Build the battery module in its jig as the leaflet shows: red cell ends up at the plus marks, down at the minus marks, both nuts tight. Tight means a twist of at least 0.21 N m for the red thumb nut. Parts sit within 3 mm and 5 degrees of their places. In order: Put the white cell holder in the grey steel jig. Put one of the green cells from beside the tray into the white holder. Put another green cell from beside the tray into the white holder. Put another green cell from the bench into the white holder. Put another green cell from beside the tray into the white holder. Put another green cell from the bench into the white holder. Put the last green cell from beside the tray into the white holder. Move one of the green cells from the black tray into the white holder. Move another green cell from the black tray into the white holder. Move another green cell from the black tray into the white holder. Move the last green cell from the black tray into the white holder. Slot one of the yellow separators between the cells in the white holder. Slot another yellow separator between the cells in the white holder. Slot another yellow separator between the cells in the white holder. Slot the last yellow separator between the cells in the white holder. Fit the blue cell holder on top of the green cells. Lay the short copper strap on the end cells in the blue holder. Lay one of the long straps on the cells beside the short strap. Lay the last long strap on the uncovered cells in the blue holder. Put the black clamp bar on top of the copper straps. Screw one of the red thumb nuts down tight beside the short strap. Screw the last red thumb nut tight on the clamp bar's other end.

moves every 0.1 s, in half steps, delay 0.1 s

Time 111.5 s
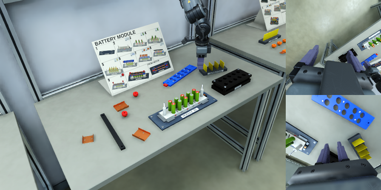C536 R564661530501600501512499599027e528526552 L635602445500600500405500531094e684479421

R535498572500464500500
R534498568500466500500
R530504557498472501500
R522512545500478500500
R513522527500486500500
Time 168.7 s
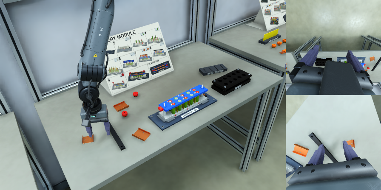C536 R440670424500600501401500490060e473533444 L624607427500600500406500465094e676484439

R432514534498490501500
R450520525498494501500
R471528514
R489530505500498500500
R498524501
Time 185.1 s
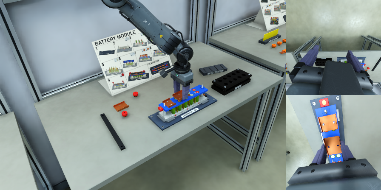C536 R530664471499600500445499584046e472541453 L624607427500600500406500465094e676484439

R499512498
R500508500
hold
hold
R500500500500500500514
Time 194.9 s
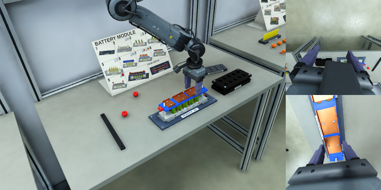C536 R545663480500600500445500583058e476554462 L624607427500600500406500465094e676485439

R462480477500482500500
R444490467500472500500
R431498460500466500500
R425500457500464500500
R426500458500464500500
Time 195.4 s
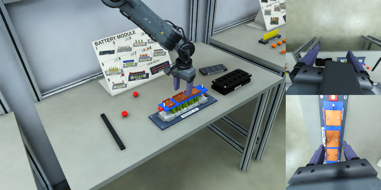C536 R531660472500600500427500568058e472540453 L624607427500600500406500465094e676485439

R423502458500464500500
R425502457500464500500
R424500455500464500500
R425500457500464500500
R423502458500462500500
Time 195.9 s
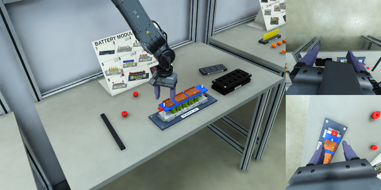C536 R510660459500600500408500538058e471525445 L624607427500600500406500465094e676485439

R423506458500462500500
R425512457500464500500
R425518457500464500500
R425520457500464500500
R425520457500464500500
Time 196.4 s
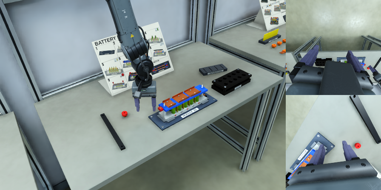C536 R488663447500600500400500503058e472519442 L624607427500600500406500465094e676485439

R425520457501464502500
R425520457501464502500
R426520458500464500500
R427520460500464500500
R436522465500470500500
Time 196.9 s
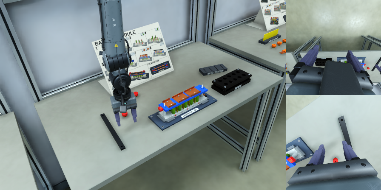C536 R467669435500600500405500468058e472523443 L624607427500600500406500465094e676485439

R450526471498476501500
R469532482498484501500
R485534492500492500500
R496526496
R499516498
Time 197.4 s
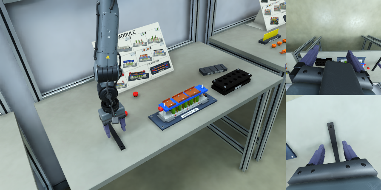C536 R457677430501600500412501453058e472534447 L624607427500600500407500465094e676485439

R498510501
R500508500
hold
hold
hold
R489502519500500500478
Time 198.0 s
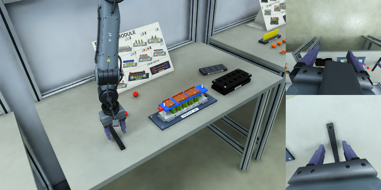C536 R457679429500600500412500453058e473537447 L624607427500600500406500465094e676485439

R480504537
R473506554
R473510554
R481514538
R491518518
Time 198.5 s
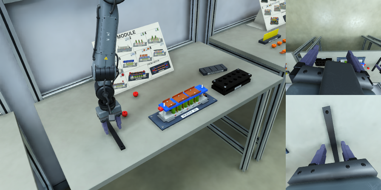C536 R452681439500600500412500453042e472538450 L624607427500600500406500465094e676485439

R497518504
R500516500
R500510500
hold
hold
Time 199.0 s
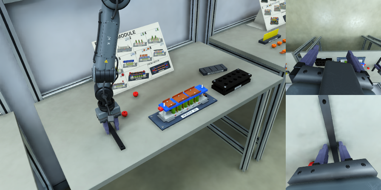C536 R451685442500600500412500453036e473543452 L624607427500600500407500465094e676485439

R500500500500500500464
R500502500
hold
hold
hold
hold
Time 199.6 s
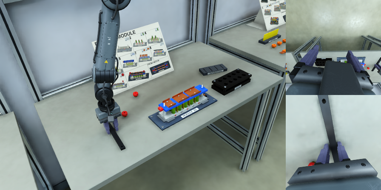C536 R451685442500600500412500453022e473543452 L624607427500600500406500465094e676485439

hold
R500498500
R503482501500502500500
R508464503500504500500
R519458506500510500500
R536462514500518500500
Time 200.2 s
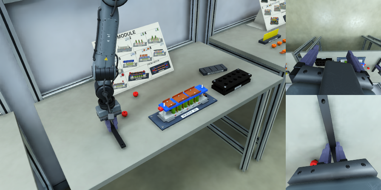C536 R452681442500600500411500454020e472538451 L624607427500600500406500465094e676485439

R552470519500528500500
R562474523500534500500
R569474526500534500500
R571474525500534500500
R569476526502536499500
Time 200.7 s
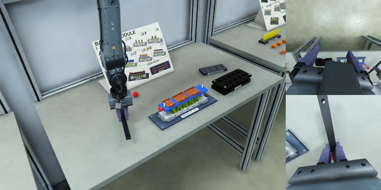C536 R466673448499600500402499479020e471527446 L624607427500600500407500465094e676485439

R569476526502536499500
R569474526500534500500
R571474525499534498500
R571476525499536498500
R569476526500536500500
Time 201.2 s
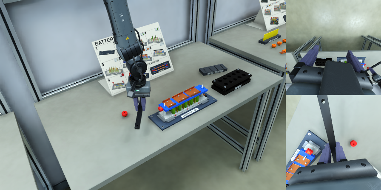C536 R486666455500600500401500514020e472522444 L624607427500600500406500465094e676485439

R569474526500534500500
R571474525500534500500
R571476525500534500500
R571476527500536500500
R571474525500536500500
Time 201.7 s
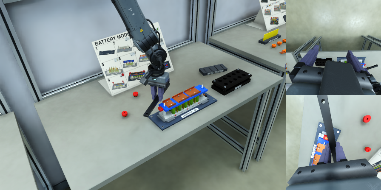C536 R506659462500600500411500546020e472522444 L624607427500600500406500465094e676485439

R571474525499534498500
R571476525501534497500
R567476527502534499500
R562480523500532500500
R554488520500528500500
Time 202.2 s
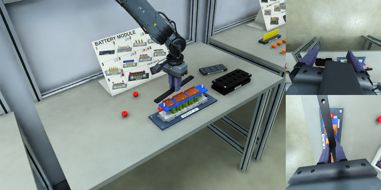C536 R525652470500600500432500574020e471527447 L624607427500600500406500465094e676485439

R538506515500520500500
R524524508500512500500
R511534504
R503534501
R500524500
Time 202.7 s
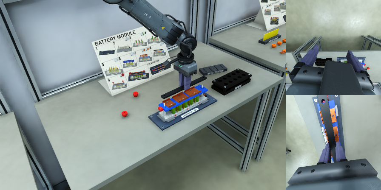C536 R535655473500600500446500584020e472538453 L624607427500600500407500465094e676485439

R500514500
R500508500
R497506499
hold
hold
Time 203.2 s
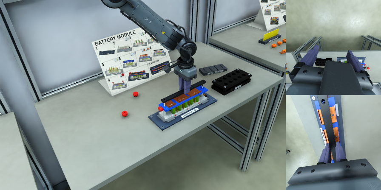C536 R534659473500600500445500584020e472541455 L624607427500600500406500465094e676485439

hold
R499508498
R496516497498500501500
R497518499
R498516501
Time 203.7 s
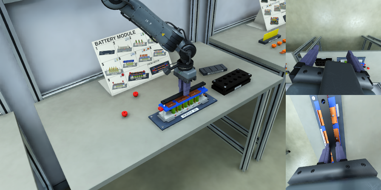C536 R534662473500600499445500584020e472543455 L624607427500600500407500465094e676485439

R499516498
R499514498
R500508500
hold
hold
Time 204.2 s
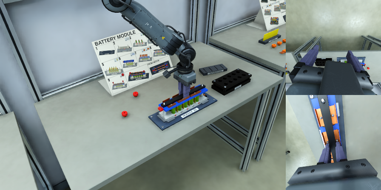C536 R534665473500600500445500584020e473545457 L624607427500600500407500465094e676485439

R500500500499500503510
R500500500499500503503
R499498498
R495486498
R490472498500498500500
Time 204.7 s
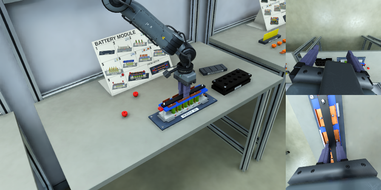C536 R534665473499600499445500584023e473545457 L624607427500600500406500465094e676485439

R475472499500492500500
R455484495500486500500
R430496494500478500500
R410504493500470500500
R400508491500468500500
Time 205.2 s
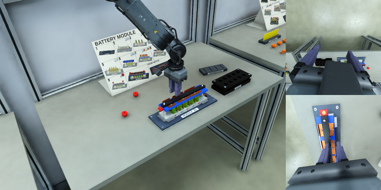C536 R521660472499600499434500575023e471535452 L624607427500600500406500465094e676485439

R397510490500468500500
R398514492502468499500
R399516490502468499500
R397516490500466500500
R398516492500466500500
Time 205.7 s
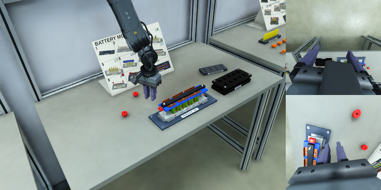C536 R493664469500600500414500551023e471525447 L624607427500600500407500465094e676485439

R400516491500468500500
R402516490500470500500
R419518493500474500500
R440522496501480502500
R465530497501490502500
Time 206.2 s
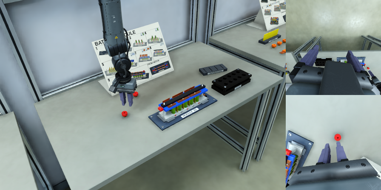C536 R467669467500600500403500525023e471525448 L624607427500600500406500465094e676485439

R483532497500496500500
R496524500
R500516500
R499510498
R499506498
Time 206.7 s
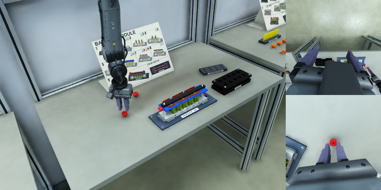C536 R464676466500600500402500521023e470532451 L624607427500600500407500465094e676485439

hold
hold
hold
R500500500500500500518
hold
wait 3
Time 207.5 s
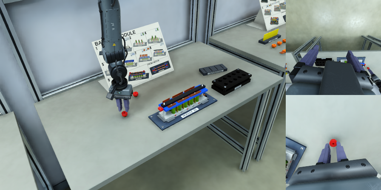C536 R463676466500600500402500521024e470532452 L624607427500600500406500465094e676485439

hold
hold
hold
R500508500
R500520500
R502528499
